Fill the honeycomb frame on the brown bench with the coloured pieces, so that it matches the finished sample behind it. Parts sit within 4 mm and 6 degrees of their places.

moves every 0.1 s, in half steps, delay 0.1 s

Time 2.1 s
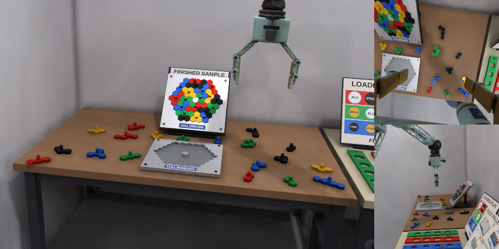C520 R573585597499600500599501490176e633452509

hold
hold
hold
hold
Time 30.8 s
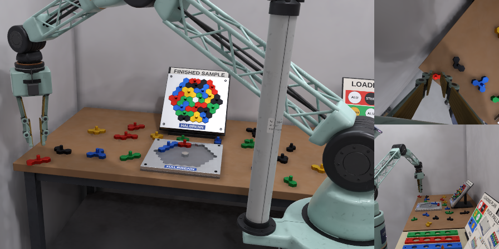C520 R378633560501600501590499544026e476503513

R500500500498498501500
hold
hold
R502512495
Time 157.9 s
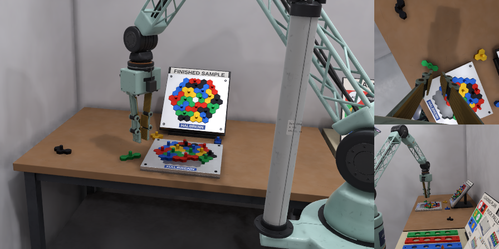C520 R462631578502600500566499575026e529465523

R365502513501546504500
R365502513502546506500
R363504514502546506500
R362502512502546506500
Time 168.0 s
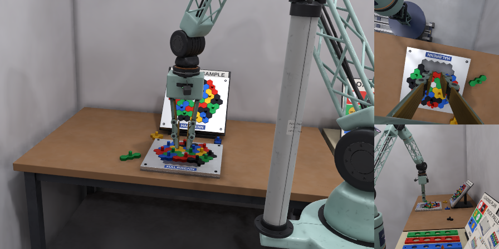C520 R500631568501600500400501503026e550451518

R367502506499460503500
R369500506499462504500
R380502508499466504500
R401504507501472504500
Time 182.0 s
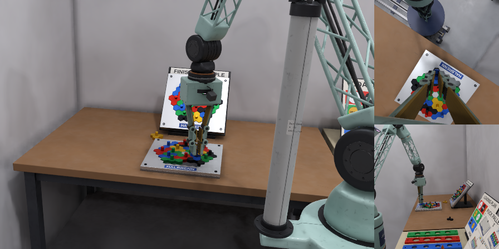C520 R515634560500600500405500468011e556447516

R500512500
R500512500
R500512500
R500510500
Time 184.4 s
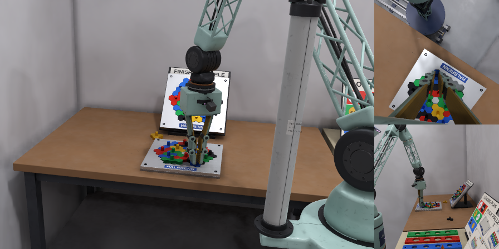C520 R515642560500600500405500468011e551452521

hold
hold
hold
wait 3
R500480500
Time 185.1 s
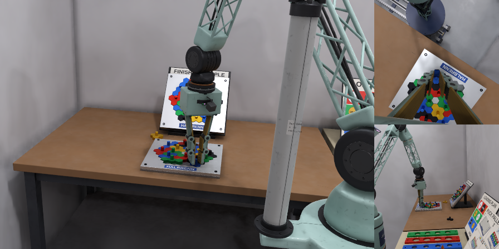C520 R515642560500600500405500468019e551452521

R500460500
R498450505500504500500
R491460516500508500507
R478474533499516498500
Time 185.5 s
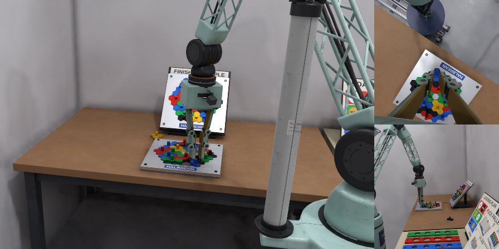C520 R515635560499600500405500469019e555448517

R465486550499526498500
R450496570500536500500
R442500584500542500500
R436500595500548500500
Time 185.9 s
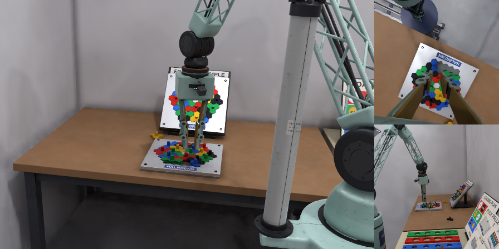C520 R509632570500600500401500485026e553450519

R429502601501552502500
R430502603503552501500
R428502604505552502500
R428502604505552502500
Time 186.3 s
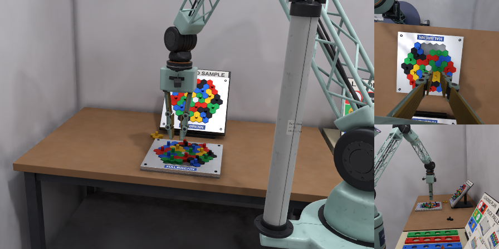C520 R495631590501600498402501521026e546460531

R430500603505552502500
R433502600505550502500
R438504589505546502500
R447506574505538502500
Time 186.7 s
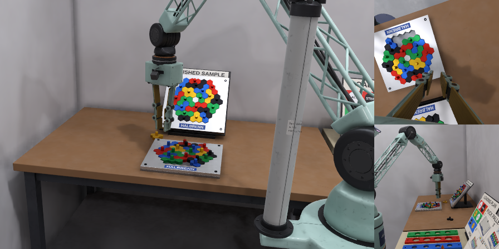C520 R481631611501600498417502555026e538472542

R458508557505528502500
R473510537504518505500
R485510522504510505500
R494508508
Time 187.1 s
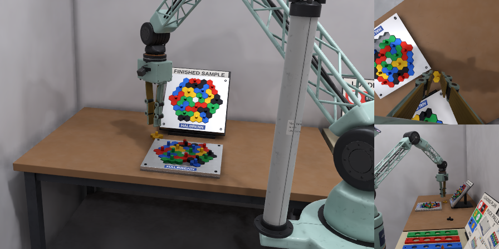C520 R472632623501600498431502572026e533481549

hold
R500500500503500501500
hold
hold
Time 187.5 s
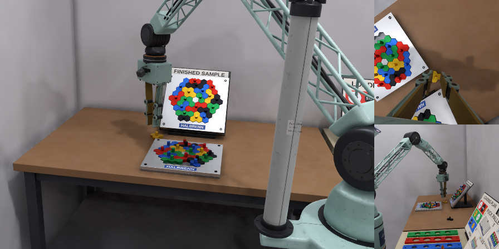C520 R471633624500600499432500573026e533482549

R505512502
R509526507
R510534511
R510528509
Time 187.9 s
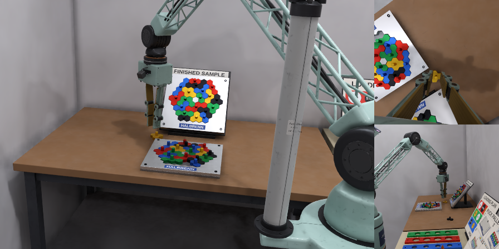C520 R472636625500600500432500573026e533483550

R506524506
R505526502
R503524501
R501518502
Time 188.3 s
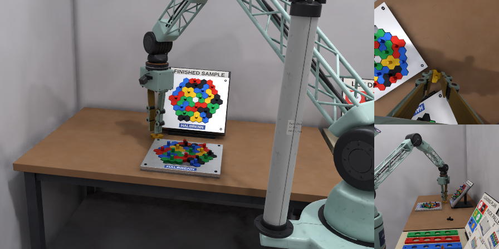C520 R474642626500600499432500573026e533486553

R500508500
hold
hold
R500500500500500500474
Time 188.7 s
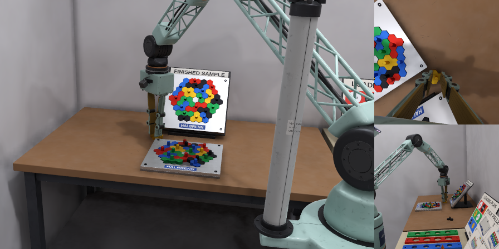C520 R474644626500600500432500573026e532487554

hold
hold
hold
hold
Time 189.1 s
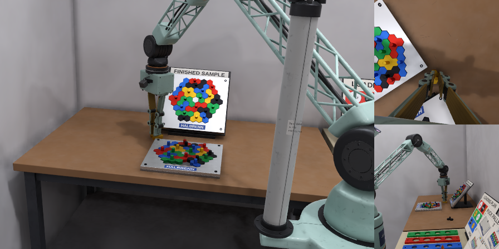C520 R474644626500600500432500573011e532487554

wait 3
R500482500
R500462500
R504446492500504500500
R509450482500508500500
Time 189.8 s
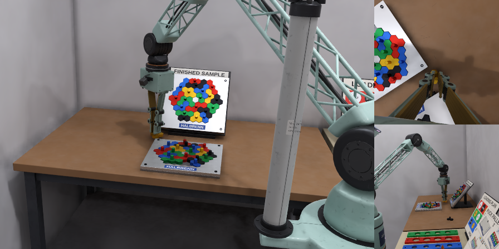C520 R474640626500600500432500573011e533485552

R520456461499518498500
R530464441499526498500
R539478417499538498500
R547490399497546499500
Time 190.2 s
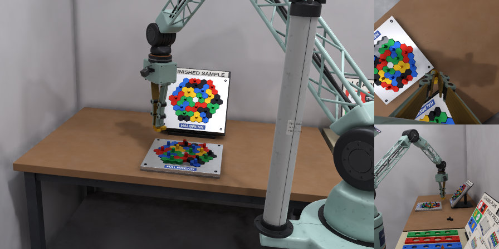C520 R478631619499600501441499581011e537475545

R555498383497550499500
R560500380495552498500
R560500375495556498500
R559498378495556498500
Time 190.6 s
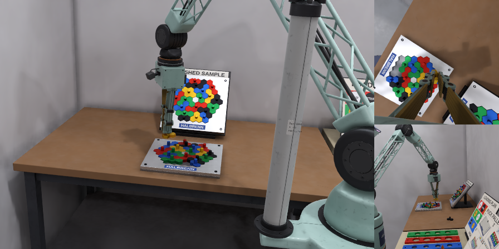C520 R488631597498600502472497596011e544462532

R556498383495552498500
R552500393493548498500
R543508411493540498500
R533514431494530496500
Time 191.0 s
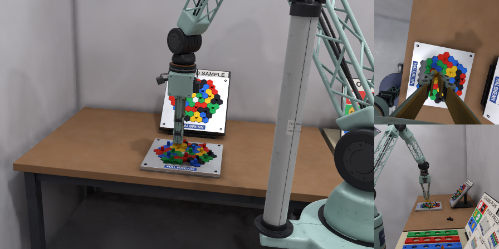C520 R500630573498600503510498599011e550451519

R521518457494520496500
R511514477495512498500
R503508490
hold
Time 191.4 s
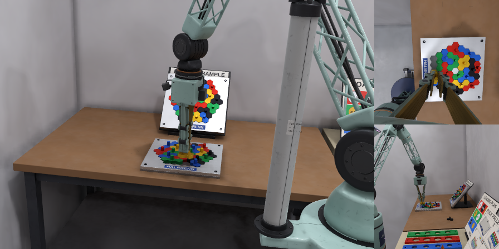C520 R505633562500600501526499596011e550450516

hold
hold
hold
R500504500
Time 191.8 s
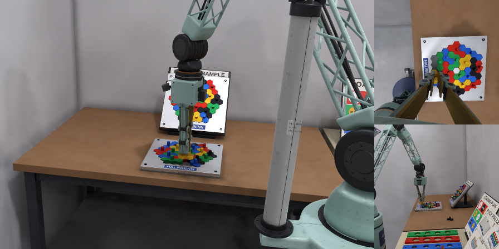C520 R505634562500600500527500596011e550450516

R500508500500502500500
R500512500
R500512500
R500512500
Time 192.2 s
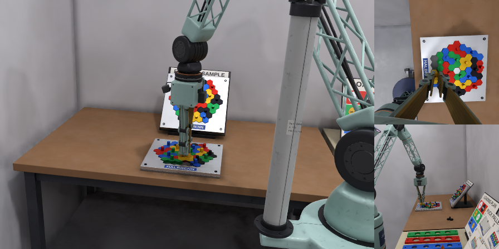C520 R505635562500600500528500596011e549451517

R500510500
R500510500
R500512500
R500512500
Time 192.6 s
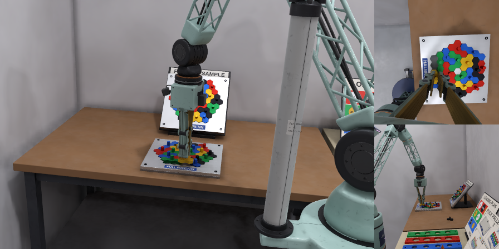C520 R505638562500600500528500596011e548452518

R500512500
R500510500
R500512500
R502510499
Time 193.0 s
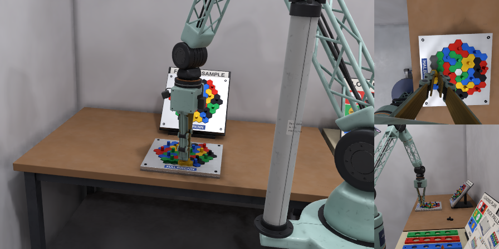C520 R505640562500600500528500596011e547453520

R502510499
R502506499
R500506500
hold
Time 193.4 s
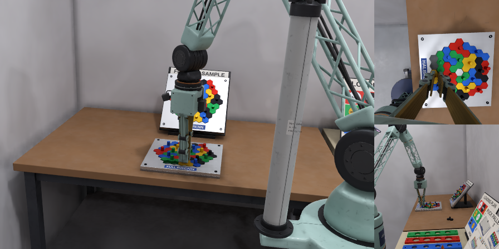C520 R505642562500600500528500596011e546454521

hold
R500500500
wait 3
R500500500500500500510
R500500500500500500508
hold
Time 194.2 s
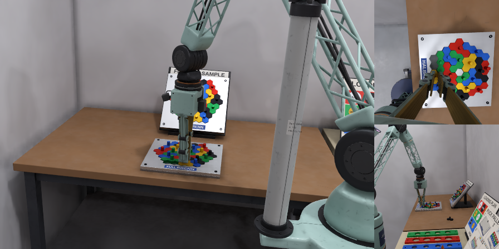C520 R505642562500600500528500596012e545455521

hold
hold
hold
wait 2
R500480500
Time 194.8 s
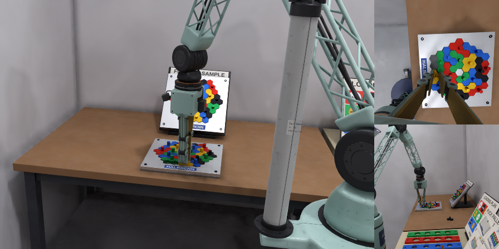C520 R505642562500600500528500596019e545455521

R501460502
R508450504
R516460509500502500507
R534474520500504500500
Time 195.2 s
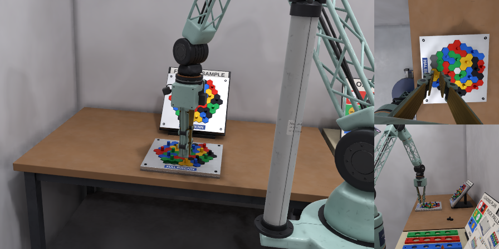C520 R506636562500600500528500596019e549451517

R553484530500506500500
R574494542500508500500
R589498549499512498500
R603500557499512498500
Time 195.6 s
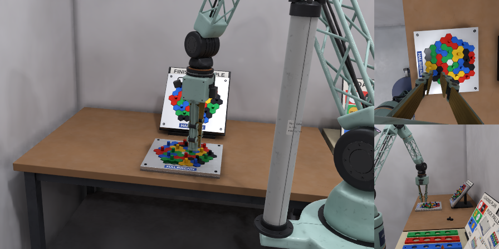C520 R516632568499600500531500595026e558448519

R608500560501512497500
R610500561501514497500
R610500561501514497500
R611500563502514495500
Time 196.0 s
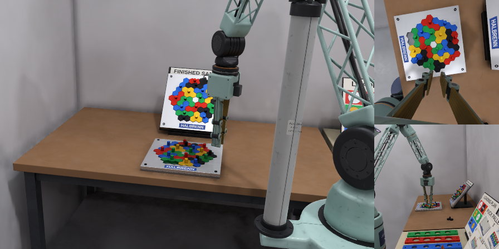C520 R537632580498600499540502592026e570447526

R610500561502512495500
R608502562502512495500
R611502563502514495500
R610500561502514495500
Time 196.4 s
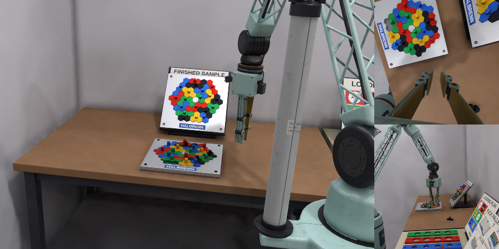C520 R559632592498600499548502588026e583448533

R610500561502514495500
R610502561502512495500
R608502562502512495500
R603500559502512495500
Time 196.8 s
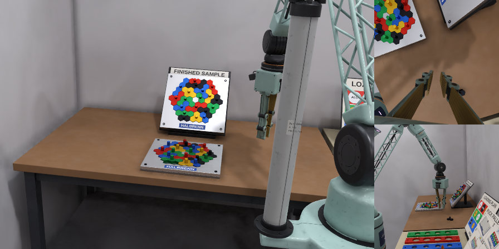C520 R582632605497600499556502583026e596450540

R596500556502512495500
R582504546502510495500
R563508535502508495500
R540510522
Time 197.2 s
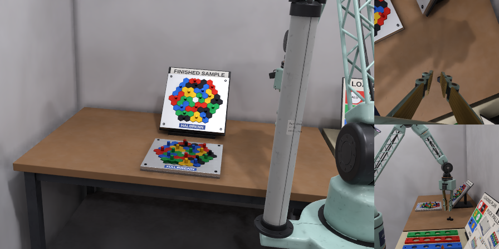C520 R602632616497600499563502578026e608453546

R522512514502502495500
hold
hold
R500498500
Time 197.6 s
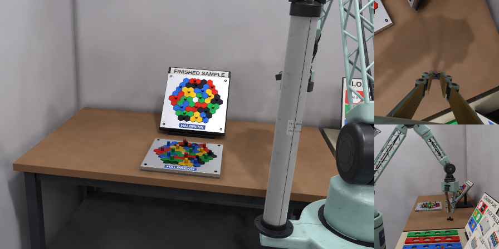C520 R607634619499600500564501576026e610455549

hold
R500502500
R503514497
R508526493
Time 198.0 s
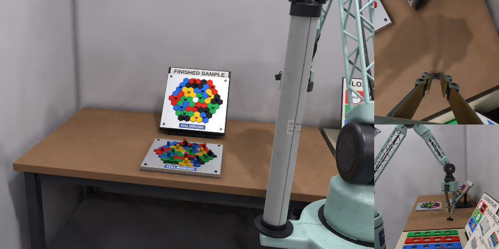C520 R607634619500600500564500577026e610455548

R512530492
R509526490
R506526494
R505528496
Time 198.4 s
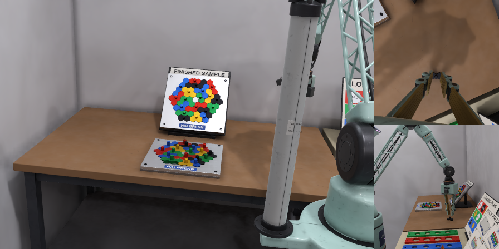C520 R609639617500600500564500577026e611457551

R502524499
R500516500
hold
hold
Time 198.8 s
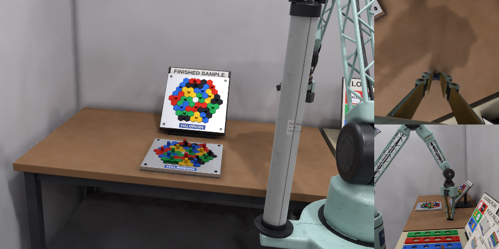C520 R610644617500600500564500577026e611459554

hold
R500500500500500500474
hold
hold
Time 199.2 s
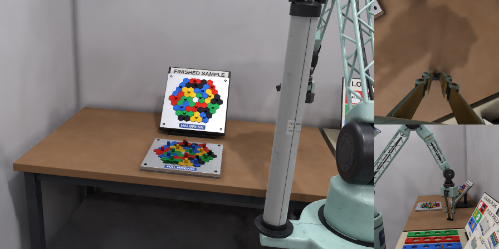C520 R610644617500600500564500577023e611459554

hold
hold
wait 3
R500482500
R500464500
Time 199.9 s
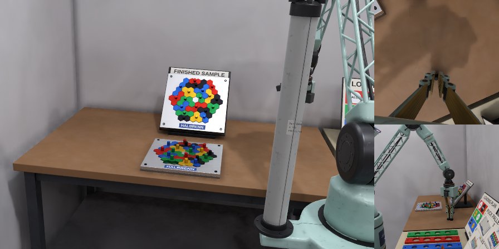C520 R610644617500600500564500577011e611459555

R494448494500496500500
R482448491500490500500
R459456480497480499500
R439466471497470499500
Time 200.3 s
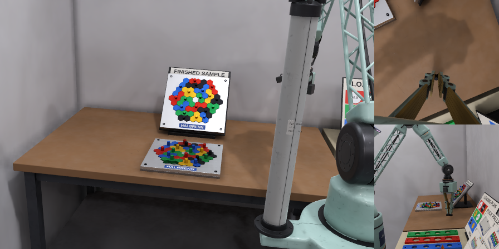C520 R607634616500600501561499580011e610454548

R416482460498458501500
R397490449498448501500
R383498444499440503500
R377500439499438503500
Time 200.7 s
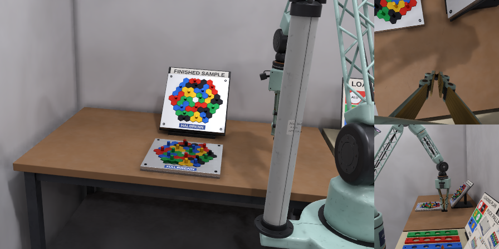C520 R589630607501600501533499595011e601449540

R376500437497436503500
R374502436497436503500
R374502438496436506500
R374500438496436506500
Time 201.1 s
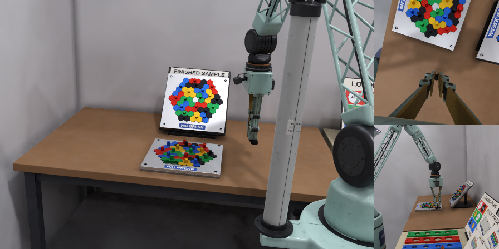C520 R564630594503600501488499599011e586447533

R374500438496436506500
R372500437498436505500
R373500439498436505500
R373500439496436506500
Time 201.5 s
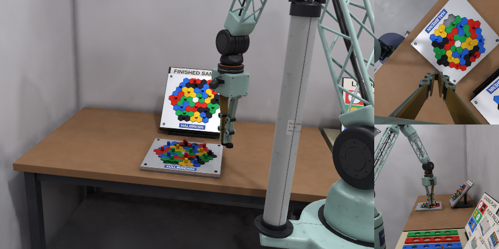C520 R538630581502600502445500583011e571447526

R374500438495436504500
R374500438496436506500
R380500440498440505500
R390502447498444505500
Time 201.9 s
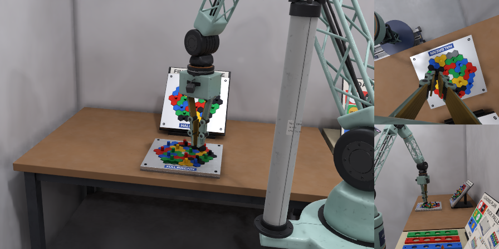C520 R513630569502600501414501551011e557448518

R408510454496454506500
R429516466496464506500
R454518478498476505500
R475514488497486503500
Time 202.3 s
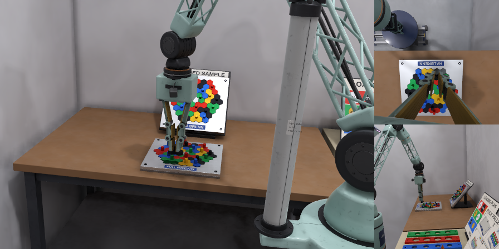C520 R496632560501600501402501522011e546451514

R488508496
hold
R498500501501500502500
hold
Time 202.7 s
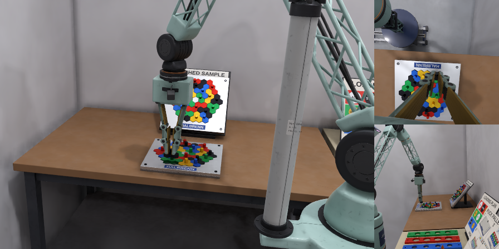C520 R493634559500600500402500518011e543452514

hold
hold
R500504500
R500508500
R500512500
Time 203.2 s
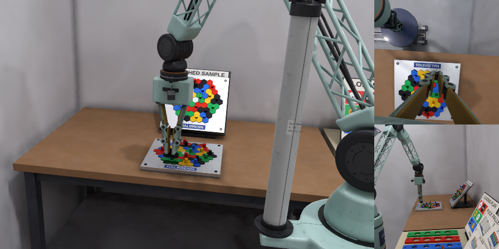C520 R493634559500600500402500518011e543452514

R500512500
R502512499
R502512499
R500512500
